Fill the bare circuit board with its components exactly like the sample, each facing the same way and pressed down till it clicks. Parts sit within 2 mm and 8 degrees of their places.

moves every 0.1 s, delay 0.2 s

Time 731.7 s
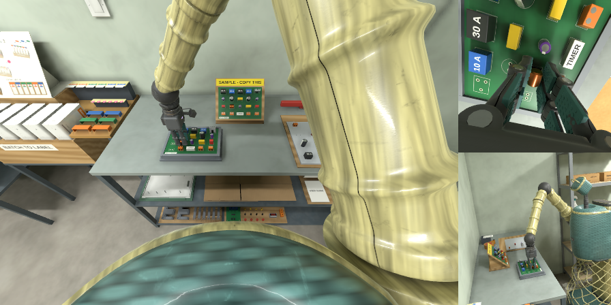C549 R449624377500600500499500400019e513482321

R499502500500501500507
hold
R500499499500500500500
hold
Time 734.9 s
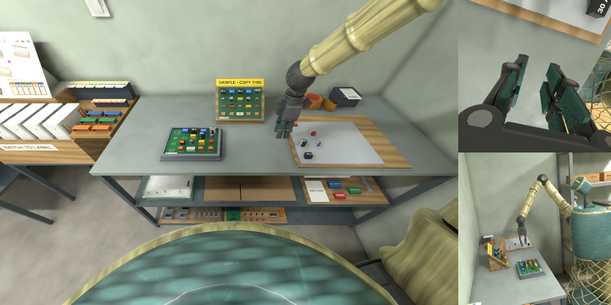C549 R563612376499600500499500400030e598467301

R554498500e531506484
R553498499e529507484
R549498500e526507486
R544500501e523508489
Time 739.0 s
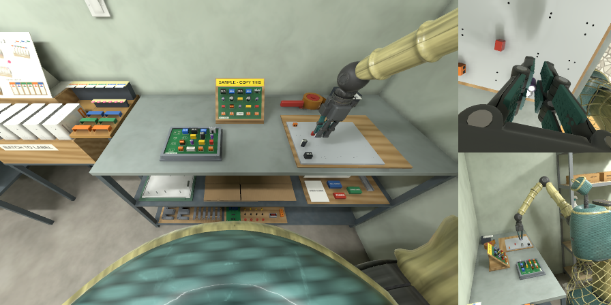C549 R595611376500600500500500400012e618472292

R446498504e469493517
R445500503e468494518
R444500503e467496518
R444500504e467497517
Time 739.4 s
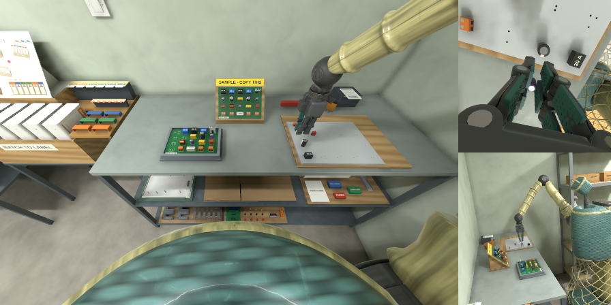C549 R572610378501600500500500400012e603468299

R443500504e466498517
R443500504e465499516
R444500504e465500515
R444500503e465501514
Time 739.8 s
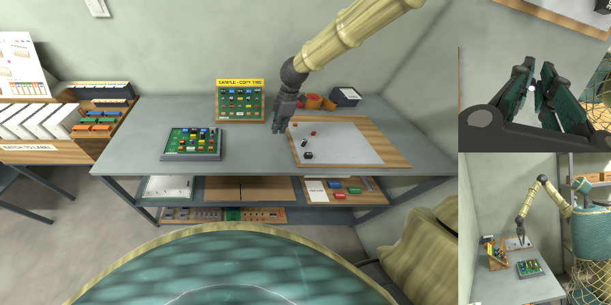C549 R547610380501600500500500400012e586466307

R444500503e465501513
R444500504e465503513
R445500504e464504512
R445500504e464504511
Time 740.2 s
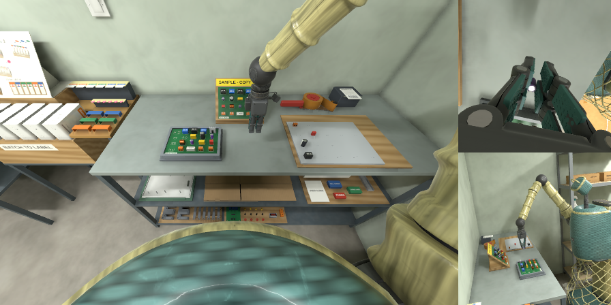C549 R523610381501600500500500400012e569467313

R444500503e464506510
R444499504e464507509
R445500503e464508509
R445500503e464509508
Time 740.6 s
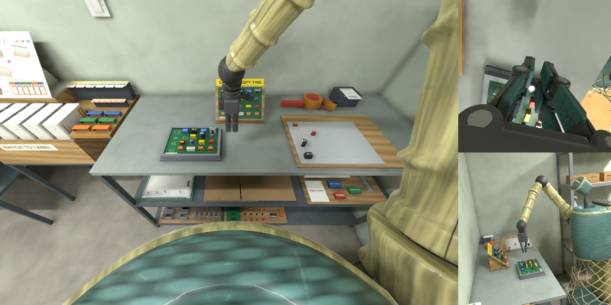C549 R498610383501600500500500400012e552469317

R444500503e464510507
R444500504e464511507
R446500504e465512506
R447500503e466513505
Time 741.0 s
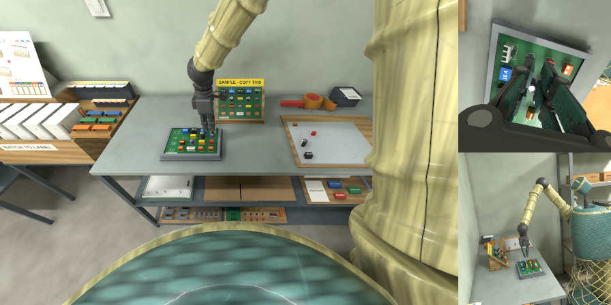C549 R474610385501600500499500400012e535474320

R451500502e469513504
R456500503e472512503
R464502502e477512504
R471503502
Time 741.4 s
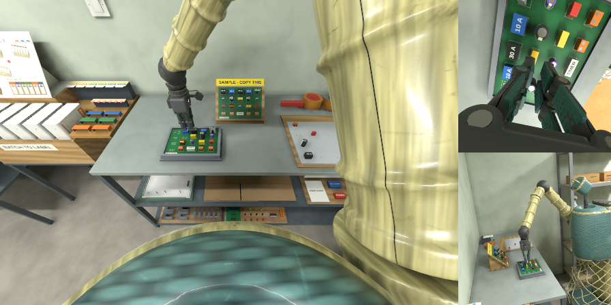C549 R452610386501600500500500400012e521479322

R479504501
R486505500
R493505501
R497504501
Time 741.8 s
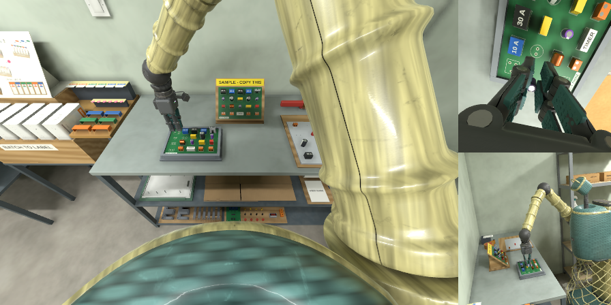C549 R443612386500600500499500400012e514483323

R499503500
R500502499
R500501500
hold
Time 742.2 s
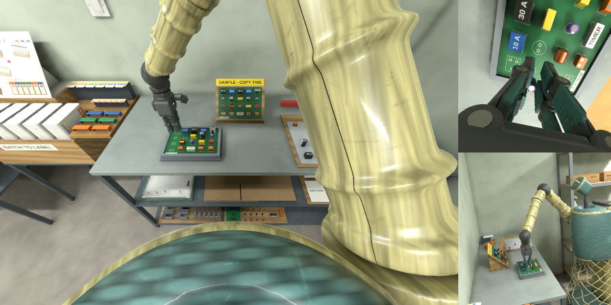C549 R441614387500600500499500400012e512484324

R501500500
hold
R500499500
hold
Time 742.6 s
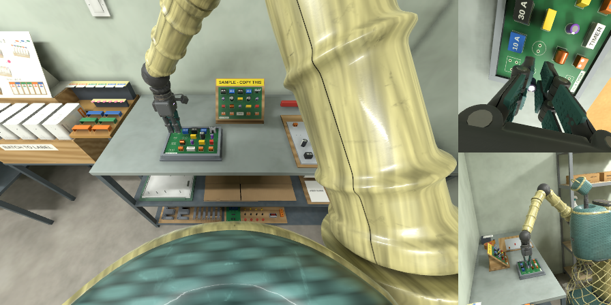C549 R441614387500600500499500400012e512484324

hold
R501505500
R501511500
R501514500
R500513500
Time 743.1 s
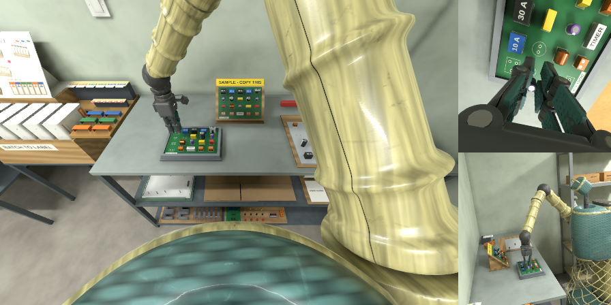C549 R441617387500600500499500400012e512486325

R500510500
R500507500
R500506500e501504504
R500505499
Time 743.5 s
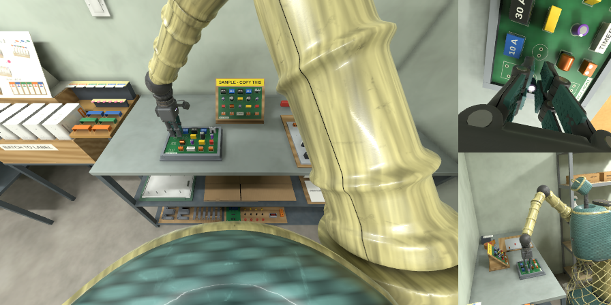C549 R442621387500600500499500400012e510487326

R500503499
hold
hold
hold
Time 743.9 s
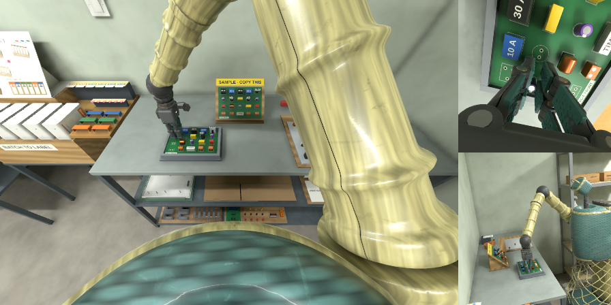C549 R442623387500600500499500400012e510489327

R500503500
R500507500
R500510500
R500512500
hold
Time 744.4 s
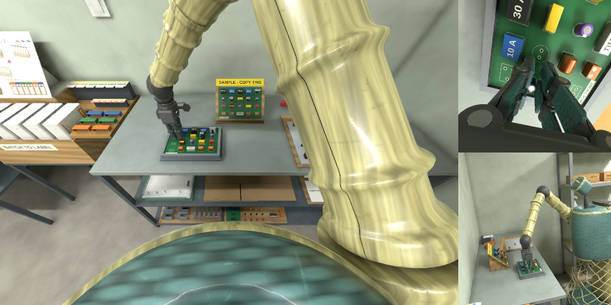C549 R441624387499600500499500400012e510489328

R499510500
R500506500
R500502500
R500499500
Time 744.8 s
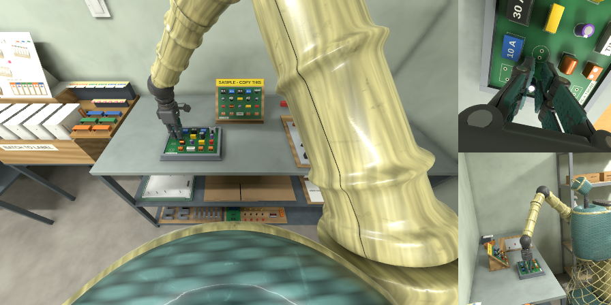C549 R441624387499600500499500400012e510489328

R500496500
hold
R500497500
hold
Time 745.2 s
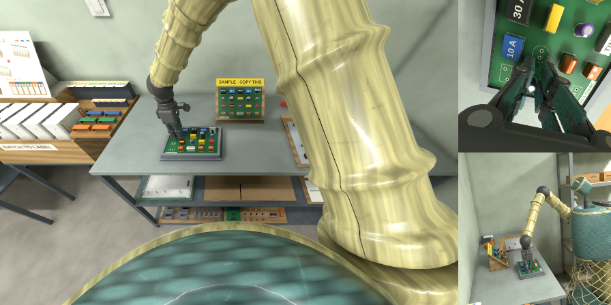C549 R442623387500600500499500400012e510488326

hold
R500500500
R500501500500500500510
R500501500500500500507
hold
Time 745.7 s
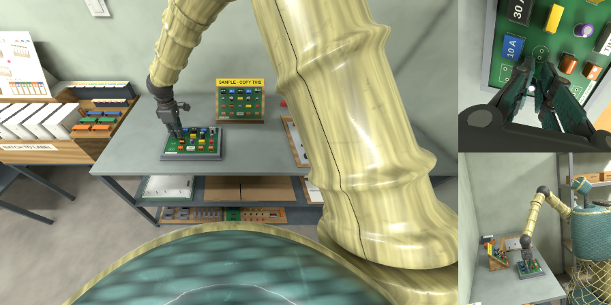C549 R442623387500600500499500400012e510488327

hold
R499499499
R499497499
R500493500
R500489500e506495499
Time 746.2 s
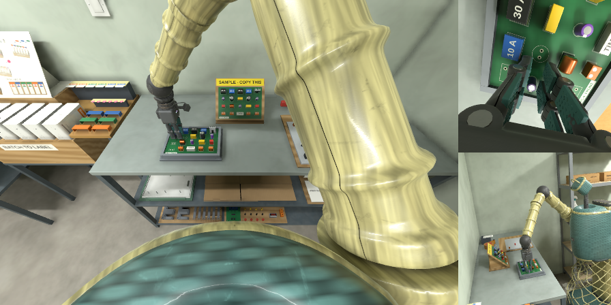C549 R441623387500600500499500400020e509488326

R501485500
R504483500
R509482499500500500519
R517484499
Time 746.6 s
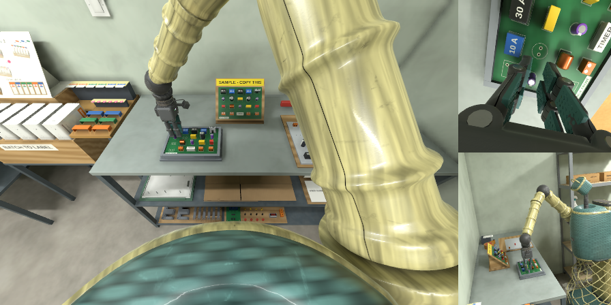C549 R442618387500600500499500400020e512486325

R525487499
R535491498e527486497
R543496497e531487498
R549498497e533487496
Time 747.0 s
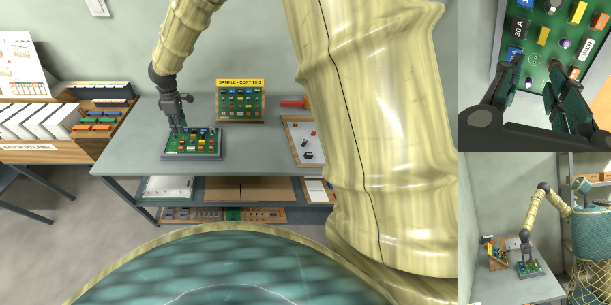C549 R451612386500600500500500400039e521479322

R552498496e535487495
R554499496e536487495
R554499496e536488495
R555499496e536490494
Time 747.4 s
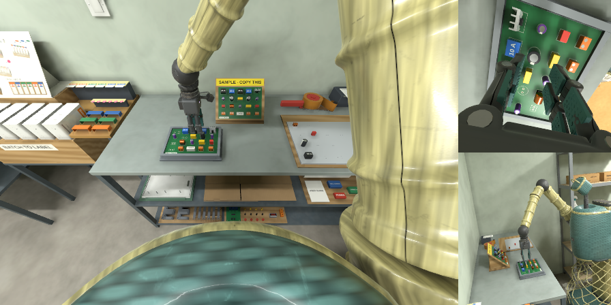C549 R473611385499600500500500400039e537473320

R555499496e536491493
R554498496500501499500e536492492
R554499496e535493492
R554499496e535494491
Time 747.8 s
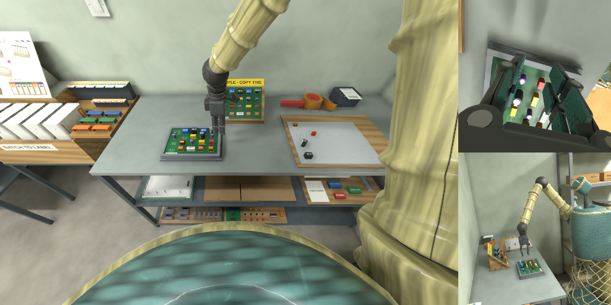C549 R497612383499600500499500400039e554469317

R554499496e535495490
R554499497e535496489
R553498496e536497488
R553499496e536498488
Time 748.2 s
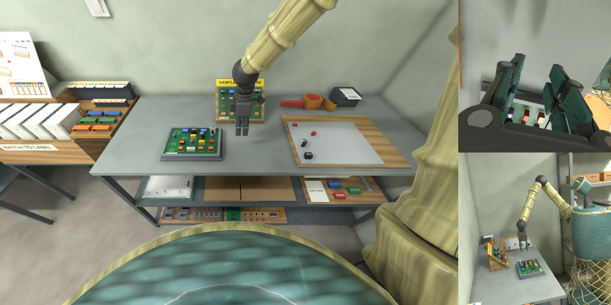C549 R521612381499600501499500400039e570467313

R554499496e535499487
R554499496e534500486
R553498496e534501485
R552498497e533502485
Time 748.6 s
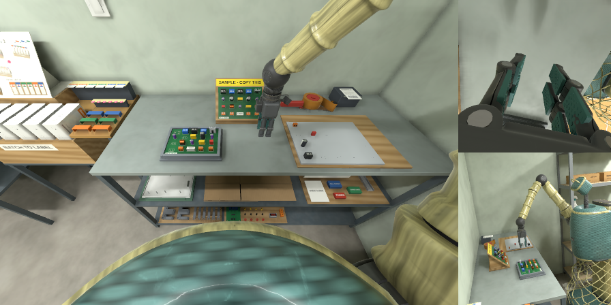C549 R545612379499600500499500400039e587467307

R552499497e532503485
R548499497e529503485
R543499496e524503487
R536501497e519503490
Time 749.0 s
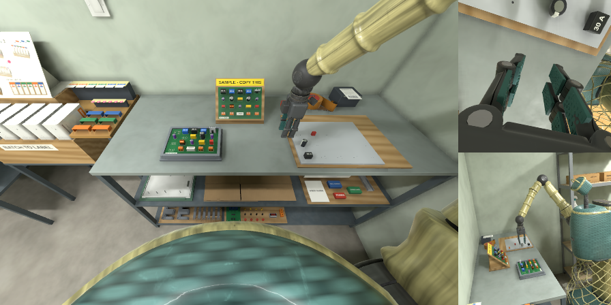C549 R565612377499600500499500400039e600468301

R528503498e514504494
R520504499e509504498
R514505500e505503500
R507505500
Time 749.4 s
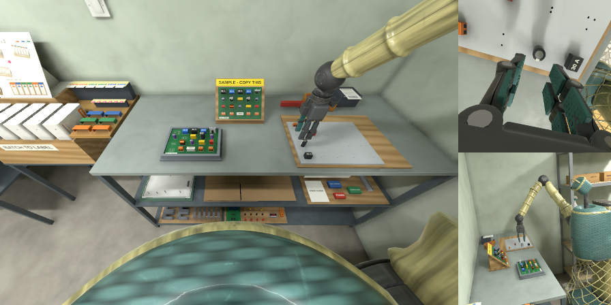C549 R582613376499600500499500400039e611470296

R503505500
R501504500
R500502500
hold
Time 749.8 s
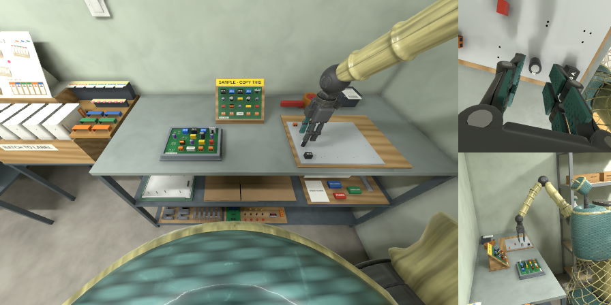C549 R586615376500600500499500400039e611471297

R498500500
hold
hold
R500505499500500500494
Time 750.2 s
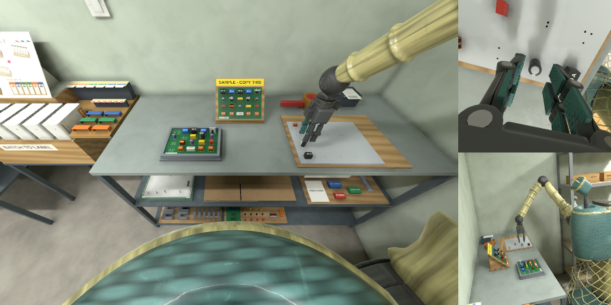C549 R585616376500600500499500400039e611471298

R500512499
R500515500499499500500
R500514500e501507510
R500510499e501505507
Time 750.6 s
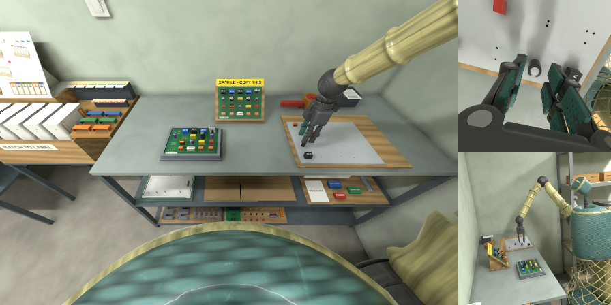C549 R585620376500600500499500400033e610473301

R500506499e500502504
Re499500502
R499500500
hold
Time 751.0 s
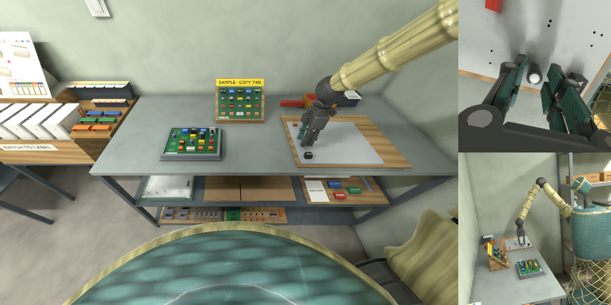C549 R585624376500600500500500400033e610474304

R500500500501500500468
hold
R499499499500500500500
hold
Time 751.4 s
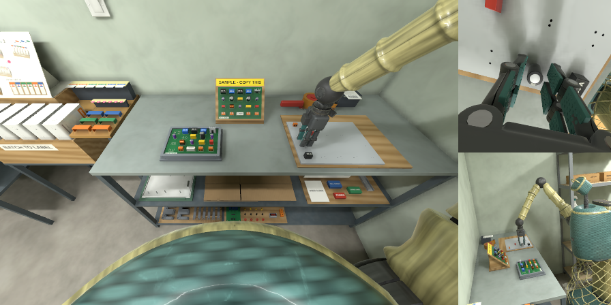C549 R585624376500600500500500400023e610474303

hold
R500499500
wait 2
R500495500
R500490500
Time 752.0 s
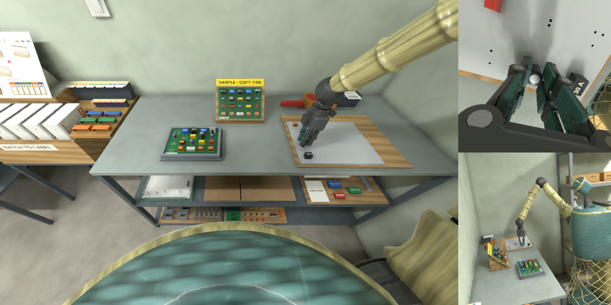C549 R585624376500600500500500400018e610474303

R499484500e503495489
R496480500e503494487
R490477501e498492488
R483476501e492491490
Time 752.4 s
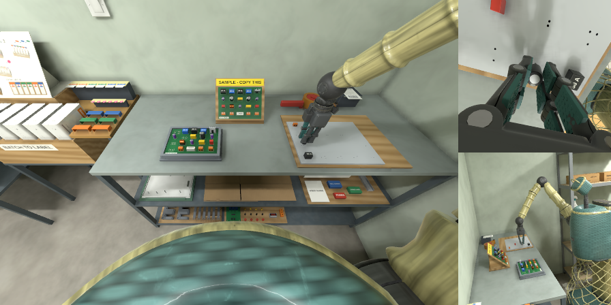C549 R585618376500600500500500400018e611472299

R474479501e487491495
R466483502e482491501
R457489504e475493508
R451495505e470495513
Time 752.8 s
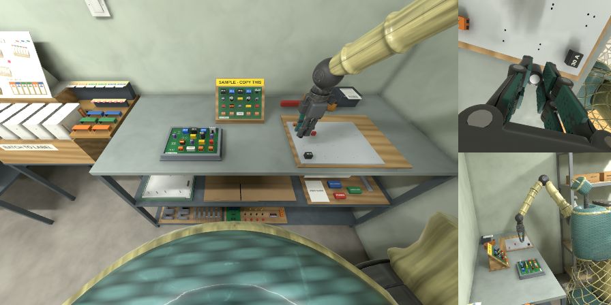C549 R574609376500600500500500400018e605467297

R447498504e468497516
R446500504e467498516
R446500504e466499516
R446500505e466500516
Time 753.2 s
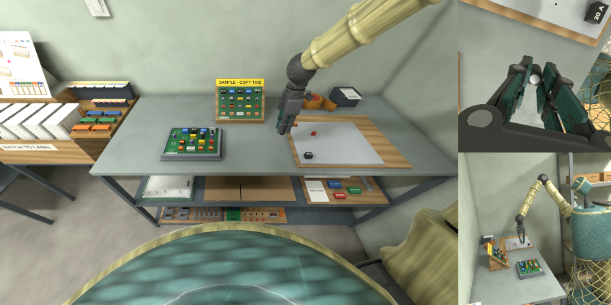C549 R552607378501600500500500400018e589465303

R445500505e465501515
R445500504e465502514
R446500505e466503513
R446500504e466504512
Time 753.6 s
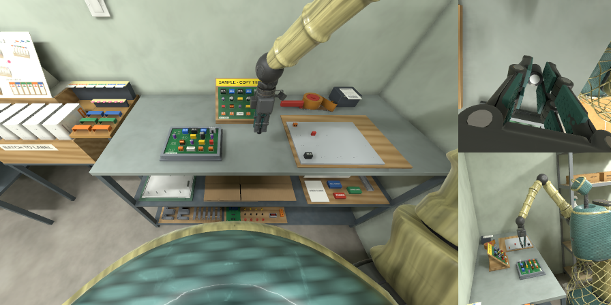C549 R528608380501600500500500400018e573465310

R446500504e465505511
R446499505e465506510
R446500505e465507510
R446500505e465508509
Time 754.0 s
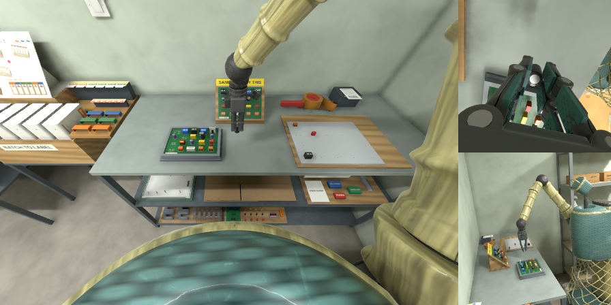C549 R507608382501600500500500400018e561467313

R446500504e465509509
R446500504e465510508
R447499504e466511507
R449500504e467512506
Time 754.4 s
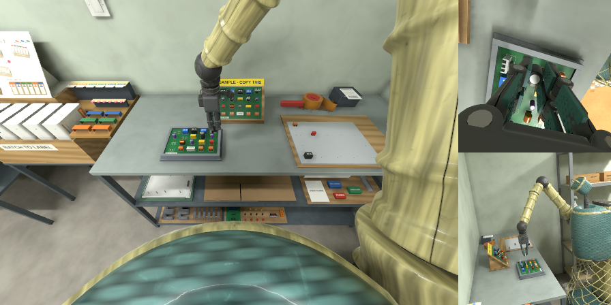C549 R483608384501600500500500400018e544470318

R452500503e469511505
R457501503e472511505
R465502503e477510504
R472503502
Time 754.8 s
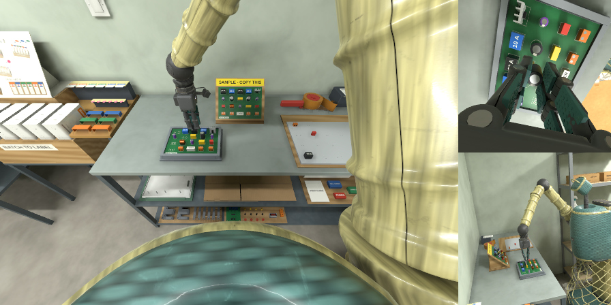C549 R459608386501600500500500400018e526476321

R480504501
R486505501
R492505501
R497504501
